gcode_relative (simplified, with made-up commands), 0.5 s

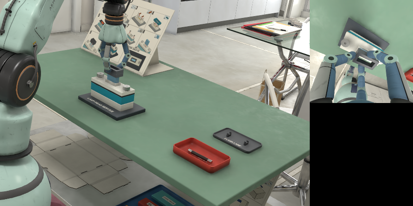R 466 211 120, 1 0 -100, -1 -100 0, 31, tips 0 -23 145, 22 11 145, -21 11 146. Base. Camera -503 -867 629, 68 61 -40, 70 -71 10

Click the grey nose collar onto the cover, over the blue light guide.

G91 G1 X-0.3 Y0.1 Z-11.3 A0.0 B0.0 C-0.5 S16.8
